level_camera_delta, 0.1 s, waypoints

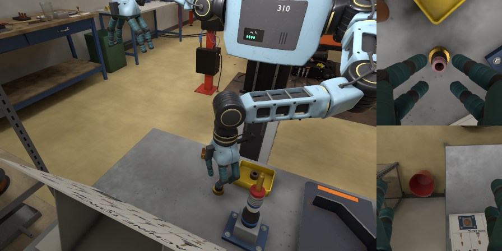R -185 207 724, 0 100 0, 88 0 -48, 112, tips 19 -66 131, 19 66 131, -19 66 131, -19 -66 131. L 89 485 421, 0 100 0, 38 0 -92, 26, tips 19 21 131, 19 -21 131, -19 -21 131, -19 21 131. Base. Camera 554, 0 59 81, 100 0 0

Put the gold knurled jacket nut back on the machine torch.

R500500500500500500500t500500500i500500500m500500500r500500500 L500515500500500500501t501500499i500499500m500500500r500500500 B500500500
